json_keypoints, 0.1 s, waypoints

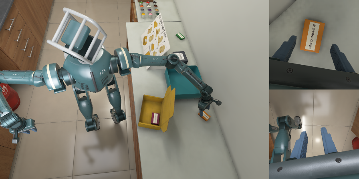R 246 -436 143, -1 0 -100, 1 -100 0, 30. L 472 703 62, 38 15 -91, 37 -93 0, 74. Base. Camera 684 3 1142, -44 22 -87, 35 94 6
{"right": {"points": [247.4, -435.8, 262.5, 246.2, -410.9, 142.5, 246.7, -460.8, 142.5]}, "left": {"points": [425.7, 684.1, 171.3, 488.9, 658.6, 61.8, 454.4, 746.5, 62.2]}, "base": [0.0, 0.0, 0.000]}

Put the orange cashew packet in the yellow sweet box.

{"right": {"points": [247.0, -436.0, 262.4, 245.8, -411.2, 142.3, 246.3, -461.1, 142.4]}, "left": {"points": [436.4, 690.9, 138.3, 499.5, 665.7, 28.7, 464.9, 753.6, 29.2]}, "base": [0.4, -0.1, 0.000]}
